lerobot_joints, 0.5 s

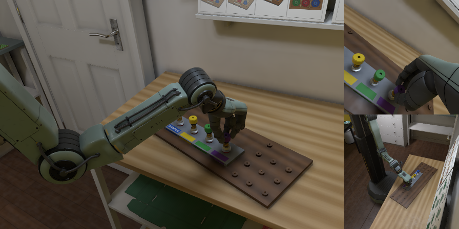R joints 18 13 98 16 -78 -25, 633 -108 890, -1 0 -100, 99 14 -1, 18, tips 18 38 148, 31 74 150, 8 75 149, -14 51 68. Torso joints 706. Base. Camera 142 -632 1473, 43 70 -57, 80 -58 -12
{"j1.pos": 18.4, "j2.pos": 12.8, "j3.pos": 98.2, "j4.pos": 16.0, "j5.pos": -77.9, "j6.pos": -25.4, "grip.pos": 15, "thumb_x.pos": 18.4, "thumb_y.pos": 37.7, "thumb_z.pos": 148.0, "index_x.pos": 30.9, "index_y.pos": 73.9, "index_z.pos": 149.6, "middle_x.pos": 7.9, "middle_y.pos": 75.1, "middle_z.pos": 149.2, "ring_x.pos": -13.8, "ring_y.pos": 50.7, "ring_z.pos": 68.1, "t1.pos": 706.3, "forward.pos": 0.0, "left.pos": 0.0, "turn_left.pos": 0.0}

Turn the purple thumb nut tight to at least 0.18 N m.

{"j1.pos": 8.6, "j2.pos": 10.5, "j3.pos": 101.3, "j4.pos": -12.4, "j5.pos": -76.9, "j6.pos": 19.0, "grip.pos": 2, "thumb_x.pos": 23.0, "thumb_y.pos": 65.0, "thumb_z.pos": 138.0, "index_x.pos": 28.2, "index_y.pos": 59.5, "index_z.pos": 144.4, "middle_x.pos": 7.1, "middle_y.pos": 62.0, "middle_z.pos": 143.2, "ring_x.pos": -13.8, "ring_y.pos": 51.2, "ring_z.pos": 67.3, "t1.pos": 706.3, "forward.pos": -0.1, "left.pos": 0.0, "turn_left.pos": 0.0}
